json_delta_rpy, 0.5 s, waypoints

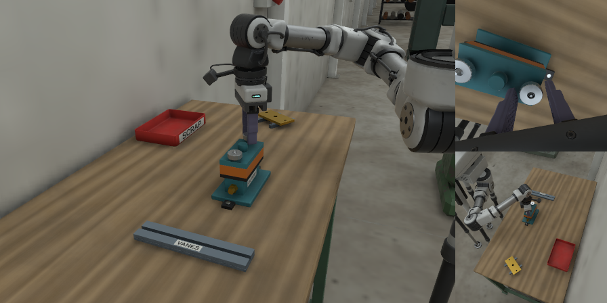R 597 -59 991, 0 0 -100, 53 -85 0, 39. Base. Camera 347 662 1316, 35 -83 -43, -92 -38 -2

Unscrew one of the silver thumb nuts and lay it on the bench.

{"arm": {"position": {"x": 0.3, "y": 0.0, "z": -1.1}, "rotation": {"roll": -0.1, "pitch": 0.0, "yaw": -50.7}}, "base": {"forward": -0.1, "left": 0.0, "turn_left": 0.0}}
